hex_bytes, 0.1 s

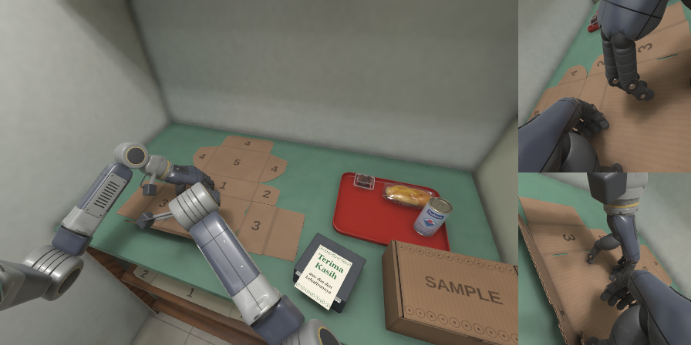R -180 538 378, 0 100 3, -26 -2 97, 53, tips 15 14 124, 21 81 125, 4 82 125, -12 82 122, -27 84 109. L -231 574 493, 1 100 1, -94 1 -33, 53, tips 15 -14 124, 21 -81 126, 4 -83 126, -12 -82 122, -28 -84 109. Base. Camera 1411, -4 69 72, 100 6 0

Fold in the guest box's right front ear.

80080080080080080072C80080080080080080080080080080080080080080080080080080080080080099B800800800800800800800800800800800800800800800800800800
